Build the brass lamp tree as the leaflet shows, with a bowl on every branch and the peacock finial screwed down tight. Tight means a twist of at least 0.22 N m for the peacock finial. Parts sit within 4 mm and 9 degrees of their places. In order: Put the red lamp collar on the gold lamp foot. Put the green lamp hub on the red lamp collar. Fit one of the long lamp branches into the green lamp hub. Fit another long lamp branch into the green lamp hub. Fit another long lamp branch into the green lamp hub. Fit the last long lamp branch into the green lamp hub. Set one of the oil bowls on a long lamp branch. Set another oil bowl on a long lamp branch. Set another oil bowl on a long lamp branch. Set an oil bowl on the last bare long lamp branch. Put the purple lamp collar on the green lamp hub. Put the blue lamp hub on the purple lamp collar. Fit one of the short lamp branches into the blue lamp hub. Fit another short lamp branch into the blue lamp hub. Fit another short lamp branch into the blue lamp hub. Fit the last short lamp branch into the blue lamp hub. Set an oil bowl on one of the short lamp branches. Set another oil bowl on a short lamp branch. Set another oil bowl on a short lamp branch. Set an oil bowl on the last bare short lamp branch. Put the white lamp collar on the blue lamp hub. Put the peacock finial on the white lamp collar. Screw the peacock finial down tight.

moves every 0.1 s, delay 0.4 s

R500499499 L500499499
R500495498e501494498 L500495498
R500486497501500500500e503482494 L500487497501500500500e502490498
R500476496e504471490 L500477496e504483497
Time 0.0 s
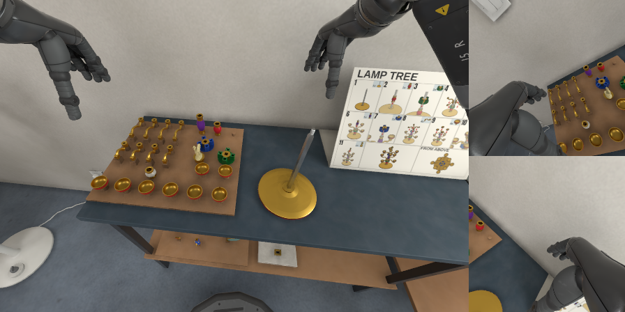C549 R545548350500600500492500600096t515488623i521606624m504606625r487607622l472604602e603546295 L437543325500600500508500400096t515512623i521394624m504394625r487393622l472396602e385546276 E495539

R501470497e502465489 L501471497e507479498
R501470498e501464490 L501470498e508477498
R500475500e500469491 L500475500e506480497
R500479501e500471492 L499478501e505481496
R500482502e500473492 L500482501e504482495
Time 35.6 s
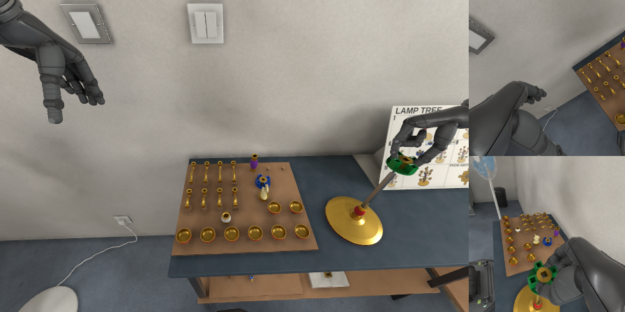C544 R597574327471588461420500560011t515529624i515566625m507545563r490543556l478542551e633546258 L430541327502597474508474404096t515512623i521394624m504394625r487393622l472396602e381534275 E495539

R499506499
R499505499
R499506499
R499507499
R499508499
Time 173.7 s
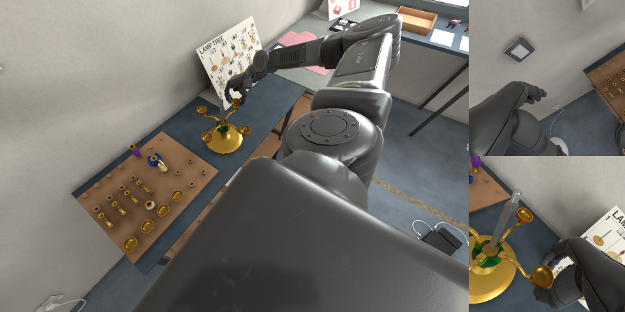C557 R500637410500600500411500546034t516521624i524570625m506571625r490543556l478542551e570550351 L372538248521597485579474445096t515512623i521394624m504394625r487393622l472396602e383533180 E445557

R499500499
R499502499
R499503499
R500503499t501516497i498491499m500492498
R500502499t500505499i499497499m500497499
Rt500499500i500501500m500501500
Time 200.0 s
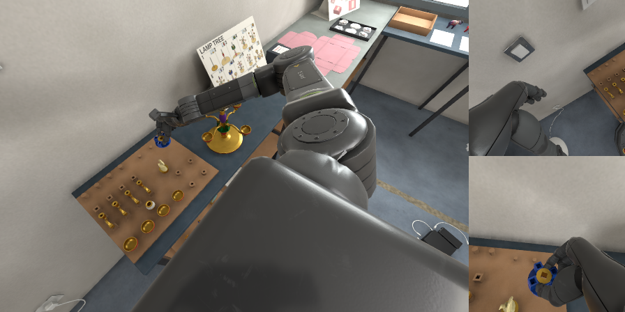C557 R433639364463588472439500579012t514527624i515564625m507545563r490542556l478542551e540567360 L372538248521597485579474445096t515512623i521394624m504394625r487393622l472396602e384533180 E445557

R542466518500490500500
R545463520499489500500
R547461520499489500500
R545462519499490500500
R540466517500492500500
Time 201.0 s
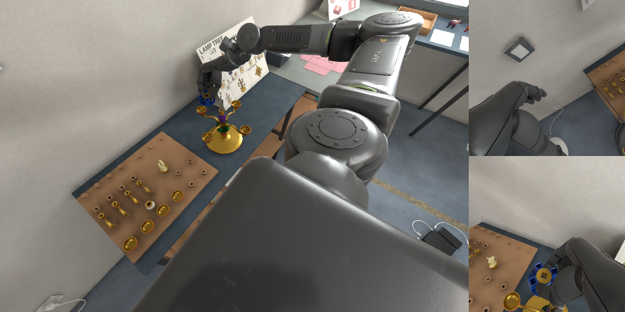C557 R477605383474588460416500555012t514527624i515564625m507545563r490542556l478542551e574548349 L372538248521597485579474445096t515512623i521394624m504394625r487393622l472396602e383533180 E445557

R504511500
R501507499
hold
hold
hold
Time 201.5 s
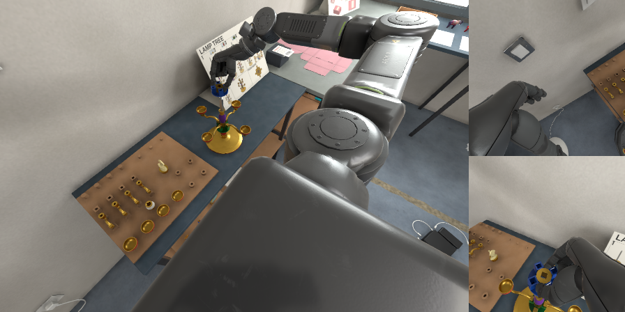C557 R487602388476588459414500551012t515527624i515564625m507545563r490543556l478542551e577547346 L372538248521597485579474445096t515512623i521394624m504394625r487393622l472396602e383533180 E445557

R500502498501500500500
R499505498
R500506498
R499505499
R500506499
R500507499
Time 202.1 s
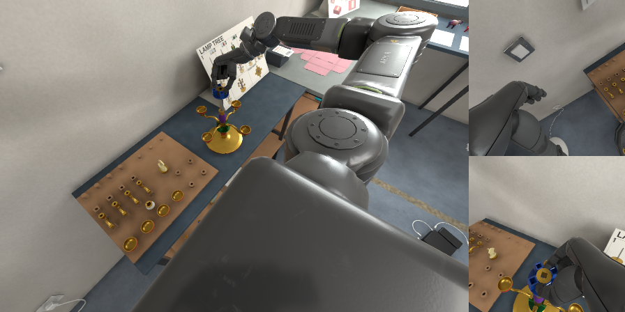C557 R487604388476588459414500551012t515527624i515564625m507545563r490543556l478542551e577547346 L372538248521597485579474445096t515512623i521394624m504394625r487393622l472396602e383533180 E445557

R500508499
R500509499
R500509499
R500508499
R500504499
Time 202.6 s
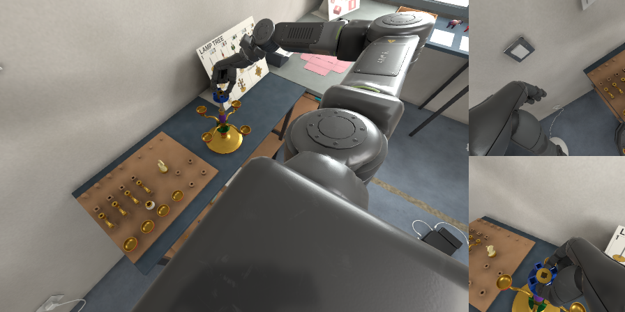C557 R487608388476588459414500551012t515527624i515564625m507545563r490543556l478542551e576547347 L372538248521597485579474445096t515512623i521394624m504394625r487393622l472396602e383533180 E445557

hold
hold
R500504499
R500509499
R499514498
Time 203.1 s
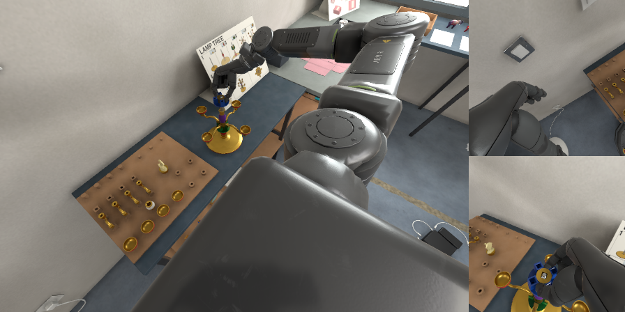C557 R487613388476588459414500551012t515527624i515564625m507545563r490543556l478542551e575548348 L372538248521597485579474445096t515512623i521394624m504394625r487393622l472396602e383533180 E445557

R499515499
R500514499
R500510499
R500508499
R500506499
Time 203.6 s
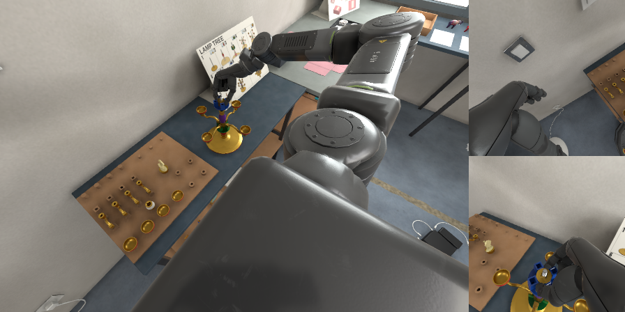C557 R487617388476588459414500551012t515527624i515564625m507545563r490543556l478542551e574548348 L372538248521597485579474445096t515512623i521394624m504394625r487393622l472396602e383533180 E445557

R500503499
R499500499
hold
hold
hold
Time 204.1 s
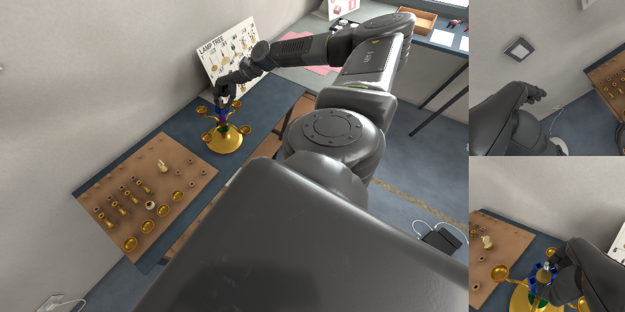C557 R487623388476588459414500551012t515527624i515564625m507545563r490543556l478542551e573549350 L372538248521597485579474445096t515512623i521394624m504394625r487393622l472396602e383533180 E445557

Rt501511497i501490497
Rt500501500i500500501
Rt500499500i500501500
Rt500499500i500501500
R500500499t500498500i500502499
Rt500498500i500503500
Rt500492500i500509500m500499504r500498503l501498502
Rt500494500m500498507r500497504l501498503
Rm500498507r500498507l500498506
Rm500500506l500499505
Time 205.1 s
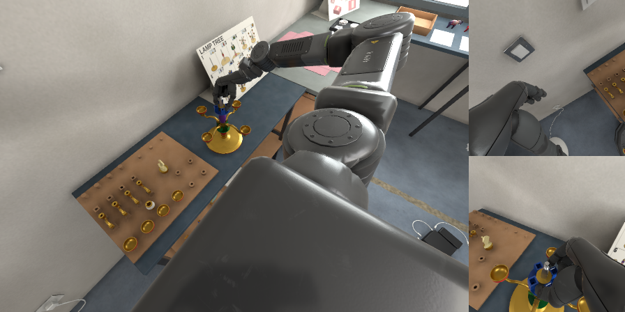C557 R487623388476588459414500551017t515524625i515567625m507545563r490543556l478542551e572549350 L372538248521597485579474445096t515512623i521394624m504394625r487393622l472396602e383533180 E445557

Rm499501504r500500504
Rl501500502
Rm500500502r500500502
Rm500500501
Rl500500501
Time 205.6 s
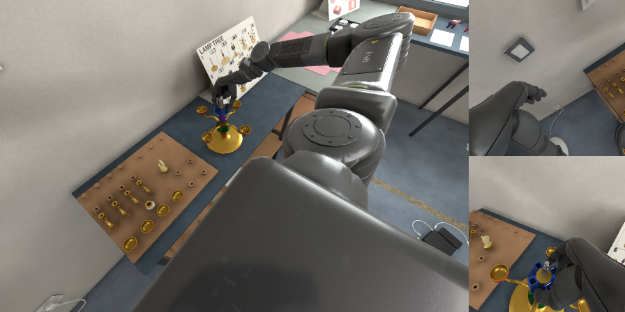C557 R487623388476588459414500551026t514518624i515575626m507543572r490540563l478539558e572549350 L372538248521597485579474445096t515512623i521394624m504394625r487393622l472396602e383533180 E445557

hold
R500497498
R500494499
R500490499
R500487499
R502487502
R505490507500499501500
R509490515
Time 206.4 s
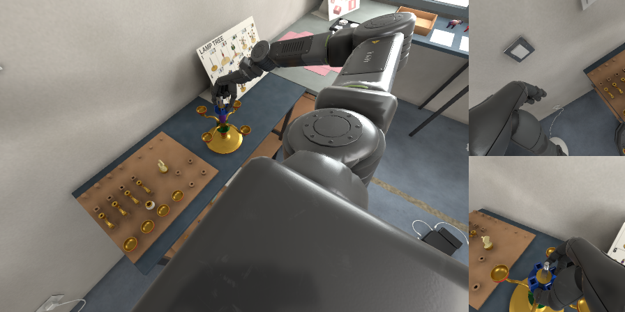C557 R487622388476588459414500551027t514518624i515575626m506543574r490540566l478539560e573549350 L372538248521597485579474445096t515512623i521394624m504394625r487393622l472396602e383533180 E445557

R512487520
R511479519500499499500t501506500i500494500
R506472511501497499500
R497471499501496499500t500505500i500494500
R489478488502495499500t500505500i500495500
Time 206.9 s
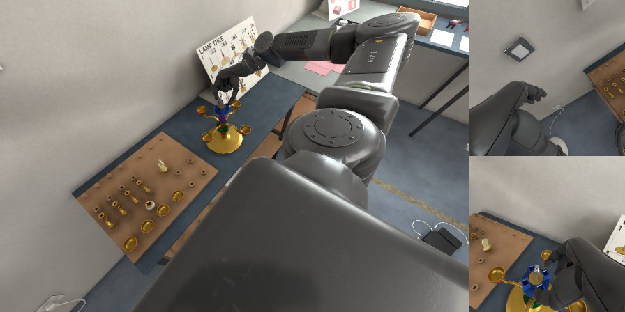C557 R489617392475588459414499550027t514518624i515575626m506543574r490540566l478539560e573548349 L372538248521597485579474445096t515512623i521394624m504394625r487393622l472396602e383533180 E445557

R480487478502494499500t500503499i500495499
R471494470502492499500t501509498i501489497m500500498r500500498l500501498
R463498462502489499500t500501500i500498500m500501500r500500501l501500500
R456499455503486499500t500505499i500495499m500500499r500500499l501500499
R452499450505484499500t499497501i499505501m500500502r500500501l500500501
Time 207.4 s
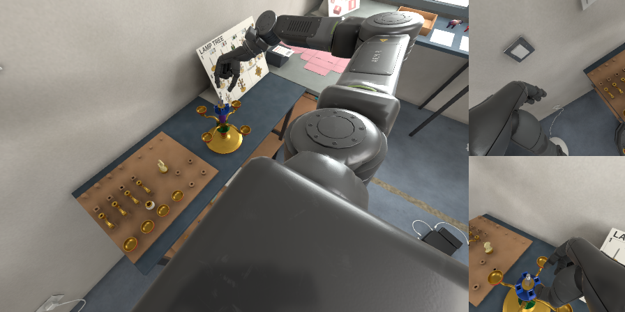C557 R489606394479589459411499545015t515525625i515568626m506543574r490540566l478539560e573548349 L372538248521597485579474445096t515512623i521394624m504394625r487393622l472396602e383533180 E445557

R450498448505482499500
R450498448505480499500e466502517 Le500500501
R450498449506480499500e460500518
R451498449507479500500e455499517
R451501448506478500500e451503515
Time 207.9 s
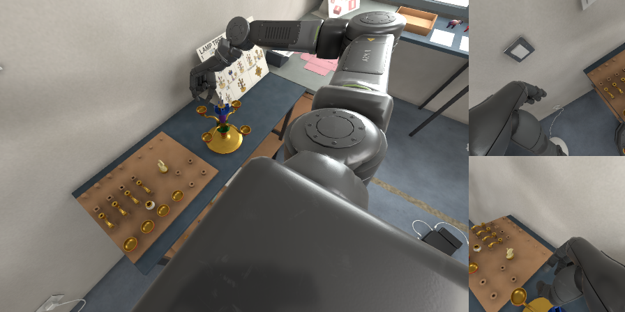C557 R470606374489592461403499525010t515529624i515564625m506543574r490540566l479539559e568549352 L372538248521597485579474445096t515512623i521394624m504394625r487393622l472396602e383533180 E445557

R452504448506478501500e443502513
R452508448506478501500
R453513449506478502500
R454519450506478502500
R456524451506478503500
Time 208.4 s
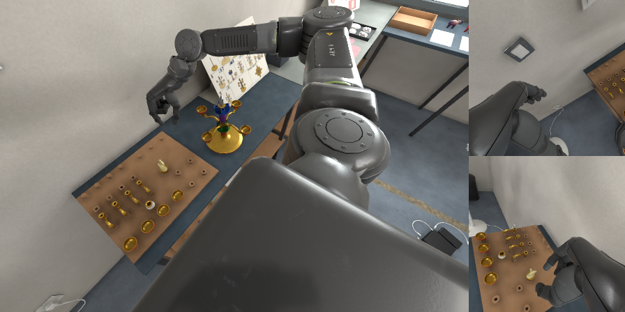C557 R446606349503595469401500489013t515527624i515566625m506543575r490540566l478539560e548550361 L372538248521597485579474445096t515512623i521394624m504394625r487393622l472396602e383533180 E445557

R458529453505479503500e436515489
R459533455505480504500e439517484
R461537457505481504500e442521479
R462539458504482504500e446525474
R463539459504484504500
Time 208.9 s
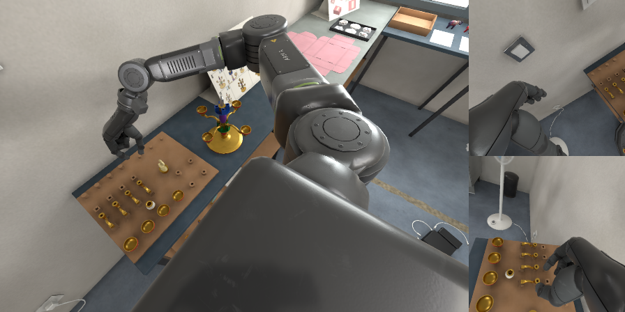C557 R423615325510598481412500452013t515527624i515566625m506543575r490540566l478539560e517554362 L372538248521597485579474445096t515512623i521394624m504394625r487393622l472396602e384533180 E445557

R464538460503486503500
R466536462503488503500
R472532468502491503500
R479530475501494503500
R489526484
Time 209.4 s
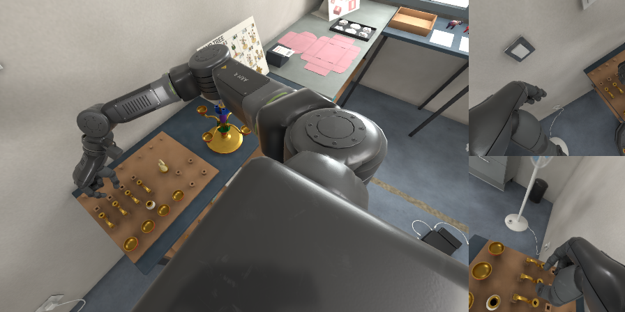C557 R404634304509599491431500428013t515527624i515566625m506543575r490540566l478539560e489565351 L372538248521597485579474445096t515512623i521394624m504394625r487393622l472396602e384533180 E445557

R498521491
R502513497501500501500e497505494
R502506499
hold
hold
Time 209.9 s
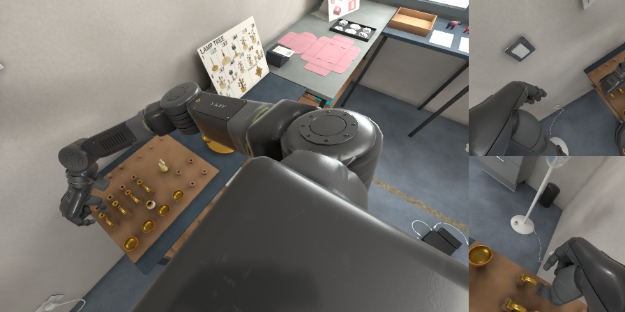C557 R393649291507600494440500420013t515527624i515566625m506543575r490540566l478539560e473577335 L372538248521597485579474445096t515512623i521394624m504394625r487393622l472396602e384533180 E445557

hold
hold
hold
R502498502
R503498502
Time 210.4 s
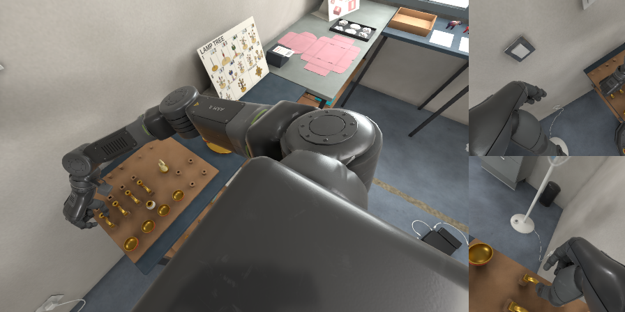C557 R393652291507600495440500420013t515527624i515566625m506543575r490540566l478539560e472578333 L372538248521597485579474445096t515512623i521394624m504394625r487393622l472396602e384533180 E445557

hold
hold
hold
R505506497
R509513495
R511521494
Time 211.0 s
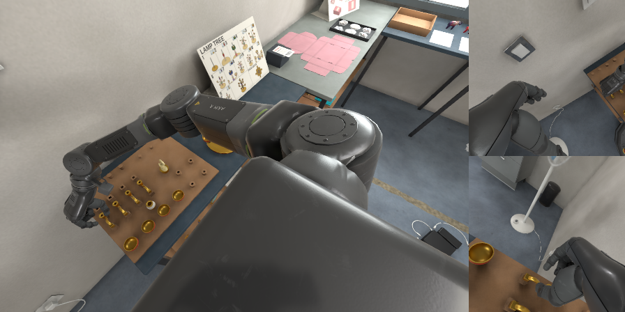C557 R393652291507600495440500420013t515527624i515566625m506543575r490540566l478539560e473578334 L372538248521597485579474445096t515512623i521394624m504394625r487393622l472396602e384533180 E445557

R509523495t500504500i500498500
R506521497m500500499
R503515499t501510498i501492498m500500498r500500498l501500499
R501507500t500501500i500499500m500501500r501500500l501500500
Rt501506499i501494499m500500499r500500499l500500499
R501499500t500497501i500502501m500500501r500500501l500500501
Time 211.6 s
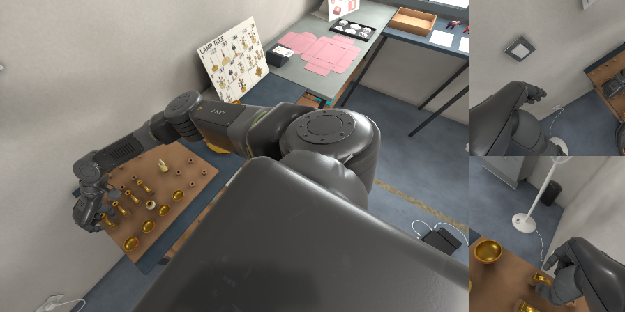C557 R396659289507600495440500420012t515528624i515566625m506543575r490540566l478539560e474583333 L372538248521597485579474445096t515512623i521394624m504394625r487393622l472396602e384533180 E445557

Rt500502500i500498500l500499500
Rt501509497i501492497m500500498r500500498l500500498
Rt501518494i502483494m500500497r500500497l501500497
Rt502517494i503484494m500500497r500500497
Rm500500497r500500497l501501497
Ri503484494m500500497r500500497
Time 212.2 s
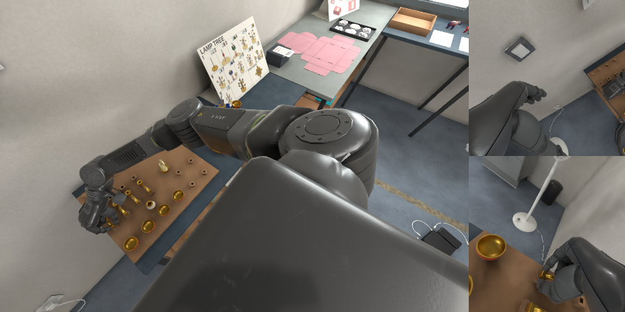C557 R397664289507600495440500420004t515533624i516561625m506543574r490540566l479539560e474585331 L372538248521597485579474445096t515512623i521394624m504394625r487393622l472396602e384533180 E445557

Rm500500497r500500497l500500498
Rt502516494m500500497r500500497l500500498
R501498500
R502493500m500500497r500501498l500501498
R502487500
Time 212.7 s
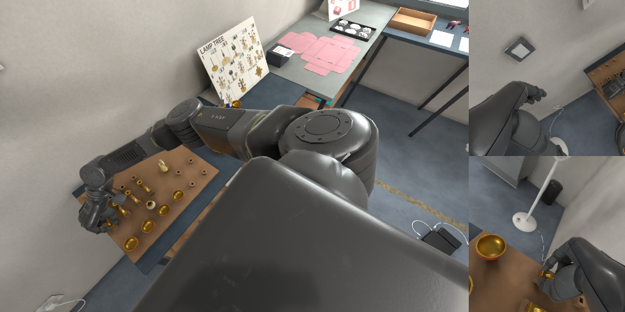C557 R397664289507600495440500420000t515537623i517558624m506544569r490540561l479540555e474585331 L372538248521597485579474445096t515512623i521394624m504394625r487393622l472396602e384533180 E445557

R501482500e499488508
R501480500m500501498r499501499l500501499e498487507
R501478500e500487508
R501479500e500488507
R501486500r500501499
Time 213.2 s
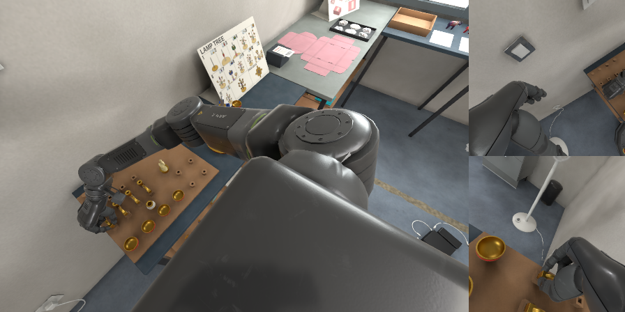C557 R397662289507600495440500420000t515537623i517558624m506544565r490541558l479541552e475584332 L372538248521597485579474445096t515512623i521394624m504394625r487393622l472396602e384533180 E445557

hold
hold
hold
hold
hold
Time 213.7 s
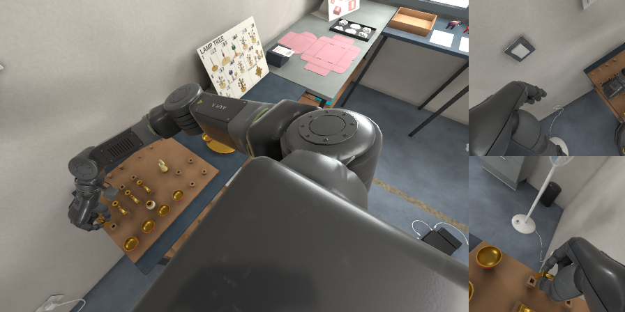C557 R396653289507600495440500420000t515537623i517558624m506545563r490542557l478542551e474578336 L372538248521597485579474445096t515512623i521394624m504394625r487393622l472396602e384533180 E445557

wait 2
R503493501
R505486504
R510483512500499500500t503516494
R517484520500497500500
R525483529500495500500
R531482535500494501500e527488526
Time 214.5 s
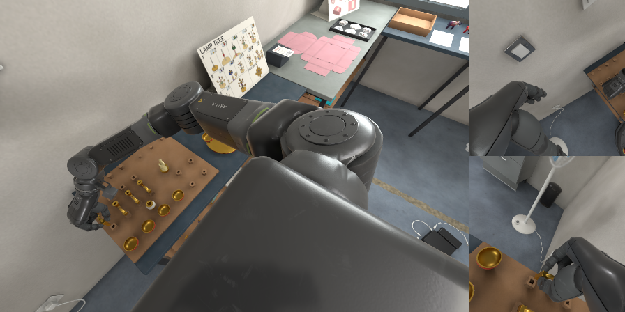C557 R397652289507600495440500420000t515537623i517558624m506545563r490542556l478542551e475578336 L372538248521597485579474445096t515512623i521394624m504394625r487393622l472396602e384533180 E445557

R536480541500492501500
R539478544500490501500
R541477546500488501500
R541477547500487501500e536487520
R542477548500486501500e533486517
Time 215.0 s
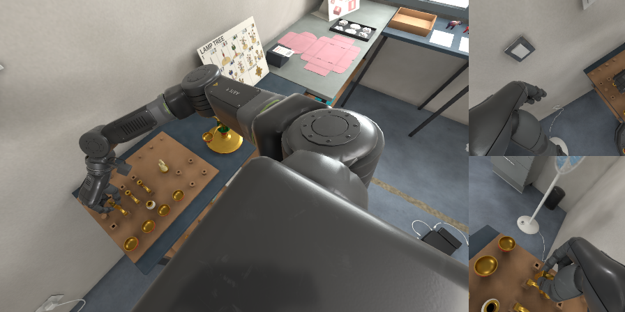C557 R407644301506600496446500416000t516537623i517558624m506545563r490542556l478542551e484573346 L372538248521597485579474445096t515512623i521394624m504394625r487393622l472396602e384533180 E445557

R541477548501485500500e532485514
R541477547501485501500e530486512
R541477547500485501500e528486510
R541477547500484501500
R541477547500484501500
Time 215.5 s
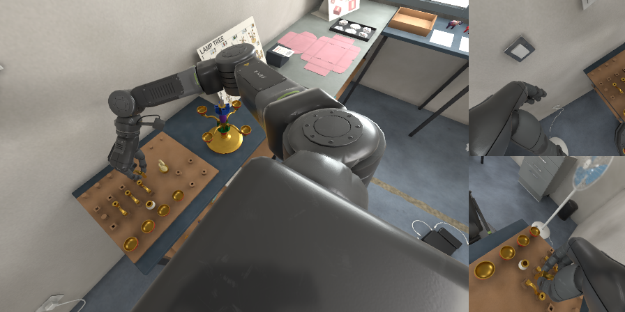C557 R427633324504600498465499406000t516537623i517558624m506545563r490542556l478542551e502567357 L372538248521597485579474445096t515512623i521394624m504394625r487393622l472396602e384533180 E445557

R541477547500485501500
R541477548500486500500
R541477548500487500500e518487502
R541477548500487500500e514485502
R540477546500489501500
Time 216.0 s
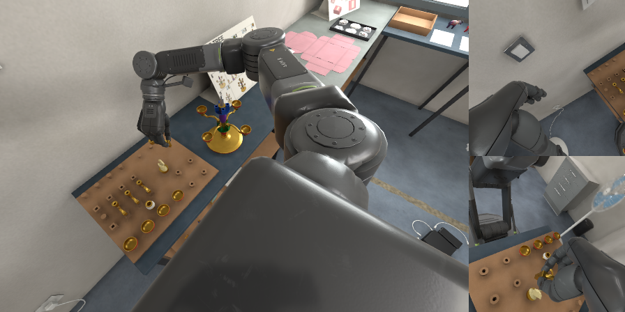C557 R446622348501600499490499400000t516537623i517558624m506545563r490542556l478542551e517560362 L372538248521597485579474445096t515512623i521394624m504394625r487393622l472396602e384533180 E445557

R539479544500490500500
R536482540500492500500
R531489533500494500500
R527501525
R524510518501498499500t504516494
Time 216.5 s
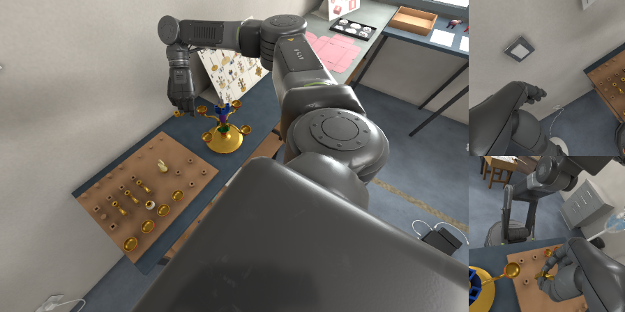C557 R466611371499600499511499401000t516537623i517558624m506545563r490542556l478542551e526554363 L372538248521597485579474445096t515512623i521394624m504394625r487393622l472396602e384533180 E445557

R518514510
R512512504
R506507500
R502502499
hold
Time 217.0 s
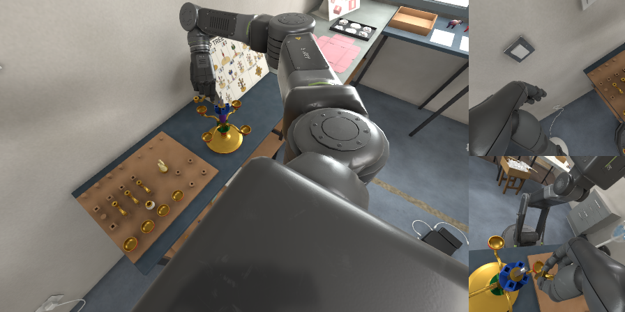C557 R480610385499600498519499402000t517537623i517558624m506545563r490542556l478542551e530554363 L372538248521597485579474445096t515512623i521394624m504394625r487393622l472396602e384533180 E445557

hold
Rt501516494
hold
hold
R499498497
hold
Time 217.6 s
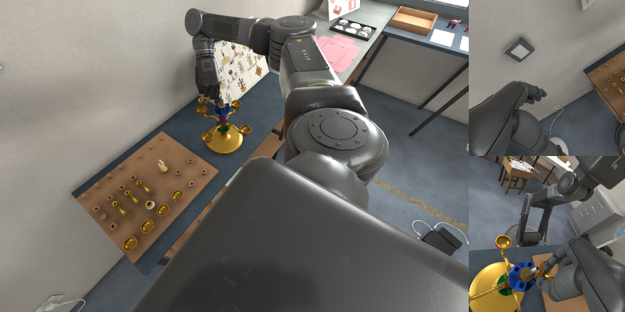C557 R482613386500600499519499402000t518537623i517558624m506545563r490542556l478542551e531555363 L372538248521597485579474445096t515512623i521394624m504394625r487393622l472396602e384533180 E445557

hold
hold
R501500499499495502500
R501501499499491504500e497498501
R500503499499492503500
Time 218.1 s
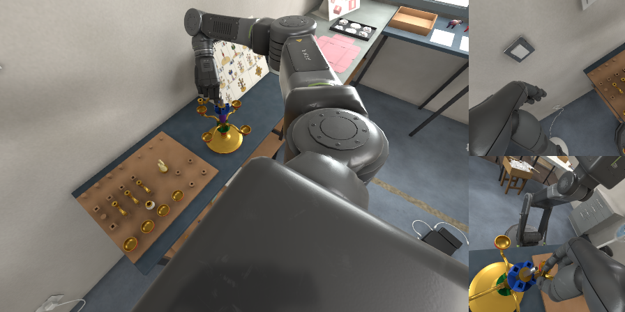C557 R481613385500600499519499402000t518537623i517558624m506545563r490542556l478542551e531555363 L372538248521597485579474445096t515512623i521394624m504394625r487393622l472396602e383533180 E445557

R500504499
R501505499
R501505499
hold
hold
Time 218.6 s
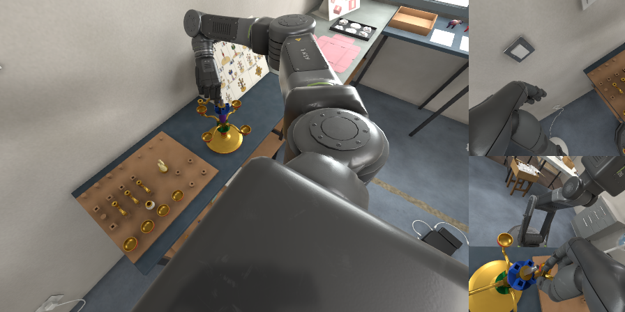C557 R481614386497600498527499404000t518537623i517558624m506545563r490542556l478542551e531554363 L372538248521597485579474445096t515512623i521394624m504394625r487393622l472396602e383533180 E445557

hold
R500501499t501516494
R500504499
R500506499
R501505499t500512496i501488496
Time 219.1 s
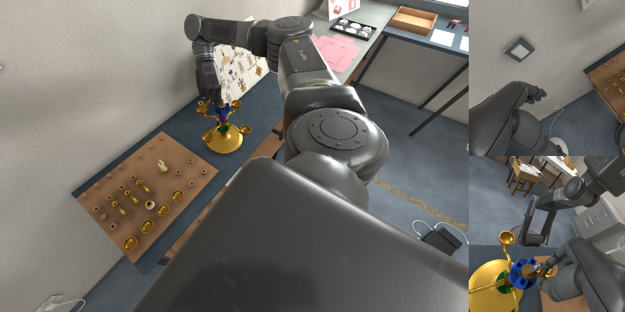C557 R481616386497600497527498404000t517537623i517558624m506545563r490542556l478542551e530555363 L372538248521597485579474445096t515512623i521394624m504394625r487393622l472396602e384533180 E445557

R501503498t500504499i500496499
Rt500499500i500501500
Rt501499500
Rt501499500i501502500
Rt500498500i500502500
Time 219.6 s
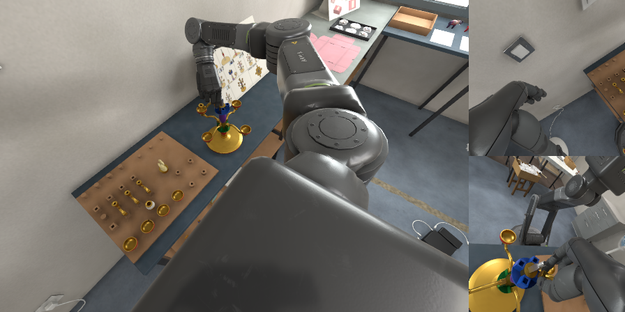C557 R482619386497600497527498404000t516537623i517559625m506545563r490542556l478542551e530556363 L372538248521597485579474445096t515512623i521394624m504394625r487393622l472396602e384533180 E445557

Rt500498500i500502500
Ri500501500
Rt500497500i499501500m500499504r500498502l500499502
Rt499497500i499502500m500500506r500498506l500499503
Rt499497500i499502500m500500506l501497504
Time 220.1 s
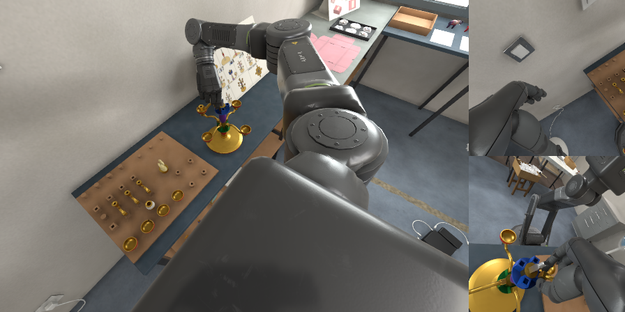C557 R482619386497600497527498404005t517533624i517561625m506545563r490542556l478542551e530556363 L372538248521597485579474445096t515512623i521394624m504394625r487393622l472396602e384533180 E445557

Ri499502500m500500503l501499505
Rm500500502r500500502
Rm500500502r500500502l500500503
R499497499m500500502r500500502
R497492498m500500502r500500502l500500502
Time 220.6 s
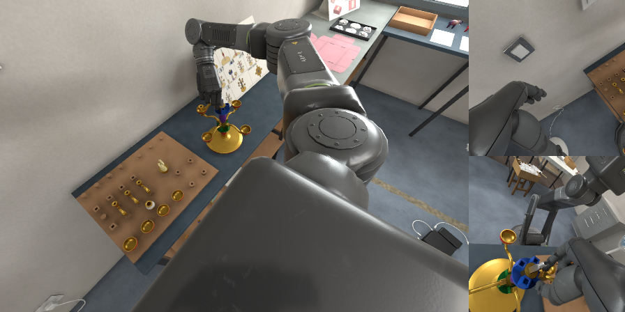C557 R482619386497600497527498404010t516529624i516564625m507544569r490540562l479539555e530556363 L372538248521597485579474445096t515512623i521394624m504394625r487393622l472396602e384533180 E445557

R494485497t499499501m500500502r500500502
R489479492500501500500
R484476487t500498500i500502500m500500502
R477476477501503499500t500499500
R470480469501506499500e495493500
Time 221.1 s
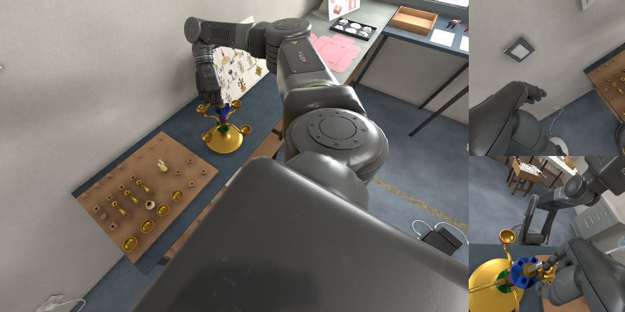C557 R481618385497600497527498404011t516529624i515565625m507544572r490540565l478539559e529556363 L372538248521597485579474445096t515512623i521394624m504394625r487393622l472396602e383533180 E445557

R462483460501510498500e491493500
R458486454500512497500
R454495450500514497500
R454505450500515497500
R455518452500517497500e477510497
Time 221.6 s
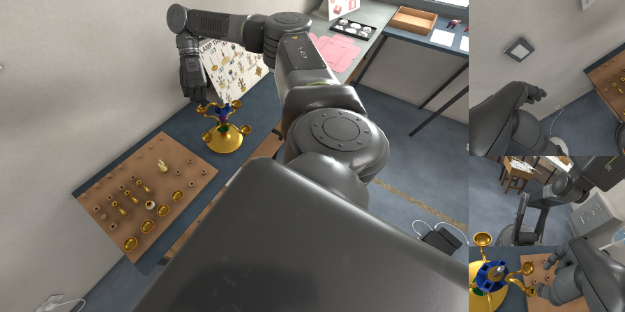C557 R470608376498600499522499402013t515527625i516567625m507544574r490540566l478539560e528553363 L372538248521597485579474445096t515512623i521394624m504394625r487393622l472396602e383533180 E445557

R456526454500518497500e475511496
R457531455500518497500e474514494
R458532455499518497500e471515493
R458532455499519497500
R458532455499519497500
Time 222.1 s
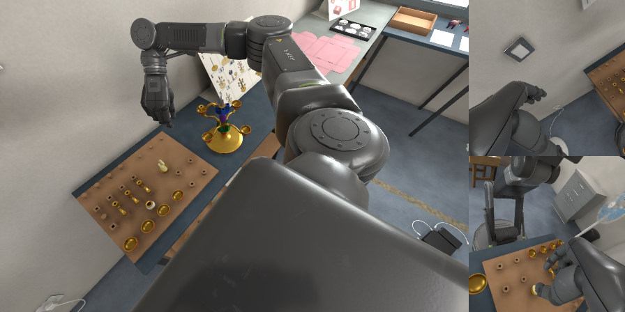C557 R448610353504600499496499400013t515527625i516567625m507544574r490540566l478539560e519555363 L372538248521597485579474445096t515512623i521394624m504394625r487393622l472396602e384533180 E445557

R458531456499518497500
R458532456499517497500e464517483
R458533456499516497500e463518479
R459532457499515498500e463517477
R461530459499512499500
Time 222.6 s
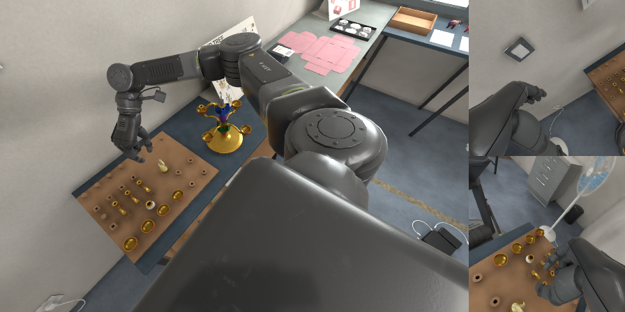C557 R427625331510599496466499406013t515527625i516567625m507544574r490540566l478539560e504562359 L372538248521597485579474445096t515512623i521394624m504394625r487393622l472396602e384533180 E445557

R466528464500510499500
R474526470500507500500
R483526478500504500500
R492522487500502501500
R499517493
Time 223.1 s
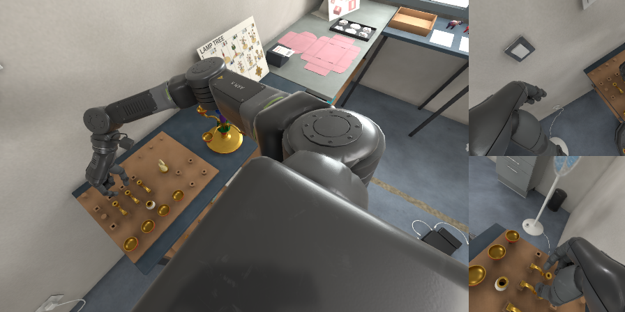C557 R407641309514599490444500417013t515527625i516567625m507544574r490540566l478539560e486570348 L372538248521597485579474445096t515512623i521394624m504394625r487393622l472396602e384533180 E445557

R502510498
hold
hold
hold
hold
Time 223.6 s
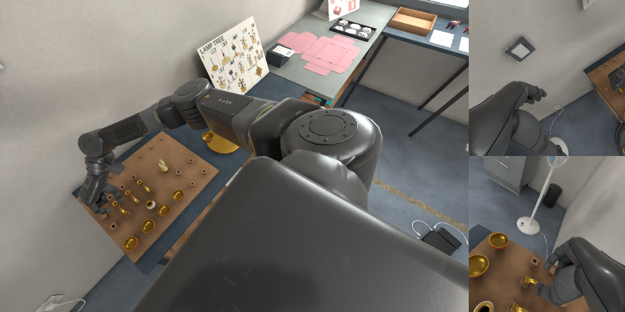C557 R401651301514598489440500420013t515527625i516567625m507544574r490540566l478539560e478578339 L372538248521597485579474445096t515512623i521394624m504394625r487393622l472396602e384533180 E445557

hold
R502499501
R502499502
hold
R502499501
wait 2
R505505497
